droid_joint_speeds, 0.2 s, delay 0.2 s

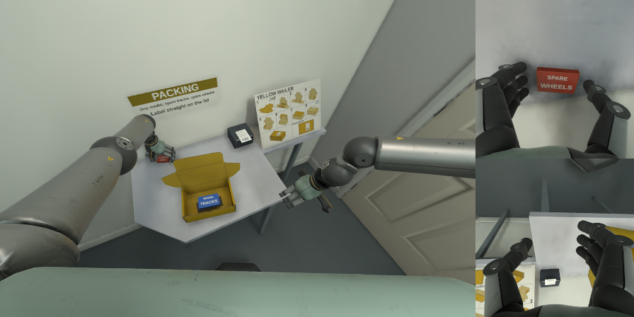R joints 95 59 -119 128 -53 -18 29, 424 -212 954, 18 20 -96, -55 83 7, 70, tips 0 -45 145, 23 43 147, 0 43 147, -23 43 147. L joints 71 17 -138 13 -42 39 32, 690 420 820, 11 0 -99, -10 100 -1, 87, tips 0 55 145, 23 -50 146, 0 -50 147, -23 -50 147. Torso joints 846. Base. Head 1 53. Camera 131 0 1564, 60 1 -80, 2 -100 0

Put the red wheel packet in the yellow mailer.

[0.00, 0.00, 0.00, 0.00, 0.00, 0.00, 0.00, 0.45, 0.000, 0.000, 0.000, 0.000, 0.000, 0.000, 0.000, 0.000, 0.000, 0.000, 0.000, 0.000, 0.00, 0.00, 0.01, 0.01, -0.01, -0.01, -0.01, 0.39, 0.000, -0.024, 0.000, 0.000, 0.021, -0.001, 0.000, 0.020, 0.000, 0.000, 0.021, 0.000, 0.000, 0.000, 0.000, 0.00, 0.00, 0.00]
